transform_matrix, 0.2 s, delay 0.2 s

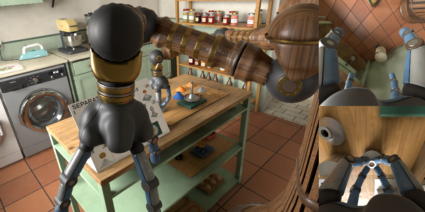R 721 -213 872, 0 0 -100, -40 92 0, 25, tips 0 -23 179, 23 0 179, 0 22 178, -23 1 179. L 374 637 1156, 13 7 -99, -30 -95 -10, 195, tips 0 110 179, 110 0 179, 0 -110 179, -110 0 179. Base. Camera 119 910 1491, 42 -79 -44, -89 -45 -6
right matrix: -0.917 -0.398 -0.003 0.721 -0.398 0.917 -0.001 -0.213 0.003 0.001 -1.000 0.872; gripper: 0.025; thumb: 0.000 -0.023 0.179; index: 0.023 0.000 0.179; middle: 0.000 0.022 0.178; ring: -0.023 0.001 0.179
left matrix: 0.946 -0.298 0.128 0.374 -0.308 -0.949 0.066 0.637 0.102 -0.102 -0.990 1.156; gripper: 0.195; thumb: 0.000 0.110 0.179; index: 0.110 0.000 0.179; middle: 0.000 -0.110 0.179; ring: -0.110 0.000 0.179
base: 0.000 0.000 0.000

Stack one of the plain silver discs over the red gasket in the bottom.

right matrix: -0.927 -0.375 0.000 0.692 -0.375 0.927 -0.004 -0.244 0.002 -0.003 -1.000 0.938; gripper: 0.010; thumb: 0.000 -0.014 0.175; index: 0.011 0.000 0.173; middle: 0.000 0.012 0.173; ring: -0.011 -0.001 0.173
left matrix: 0.946 -0.297 0.130 0.373 -0.308 -0.949 0.066 0.637 0.104 -0.102 -0.989 1.156
